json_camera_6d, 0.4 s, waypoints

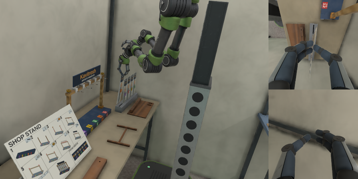R -97 -383 1828, -96 13 26, -26 -80 -54, 13, tips 0 -16 146, 12 15 147, -12 15 147. L -89 -122 1627, -9 93 35, -92 -21 32, 0, tips 0 8 144, 12 -7 146, -12 -7 146. Base. Camera 794, 10 -93 -36
{"right": {"position": [-0.097, -0.383, 1.828], "rotation": [-0.137, 0.587, -0.798, -0.257, -0.799, -0.544], "gripper": 0.013, "thumb": [0.000, -0.016, 0.146], "index": [0.012, 0.015, 0.147], "middle": [-0.012, 0.015, 0.147]}, "left": {"position": [-0.089, -0.122, 1.627], "rotation": [-0.371, 0.298, -0.879, -0.925, -0.206, 0.321], "gripper": 0.000, "thumb": [0.000, 0.008, 0.144], "index": [0.012, -0.007, 0.146], "middle": [-0.012, -0.007, 0.146]}, "base": [0.000, 0.000, 0.000]}

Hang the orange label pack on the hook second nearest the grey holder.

{"right": {"position": [-0.097, -0.383, 1.828], "rotation": [-0.137, 0.588, -0.797, -0.258, -0.798, -0.545], "gripper": 0.014, "thumb": [0.000, -0.016, 0.146], "index": [0.012, 0.015, 0.147], "middle": [-0.012, 0.015, 0.147]}, "left": {"position": [-0.092, -0.122, 1.618], "rotation": [-0.363, 0.298, -0.883, -0.928, -0.201, 0.313], "gripper": 0.000, "thumb": [0.000, 0.001, 0.142], "index": [0.012, -0.003, 0.144], "middle": [-0.012, -0.002, 0.144]}, "base": [0.000, 0.000, 0.000]}
